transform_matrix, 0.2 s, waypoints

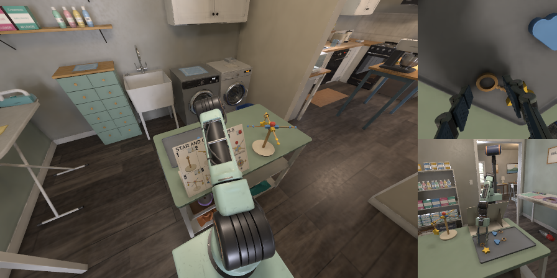R 693 -302 863, 28 -19 -94, 59 81 1, 53. Base. Head -27 44. Camera -7 98 1589, 64 -33 -70, -45 -89 0
matrix: -0.758 0.590 0.277 0.693 0.559 0.807 -0.190 -0.302 -0.335 0.011 -0.942 0.863; gripper: 0.053
base: 0.000 0.000 0.000
head: -0.470 0.769

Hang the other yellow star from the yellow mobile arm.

matrix: -0.751 0.599 0.277 0.696 0.567 0.801 -0.193 -0.303 -0.338 0.012 -0.941 0.850
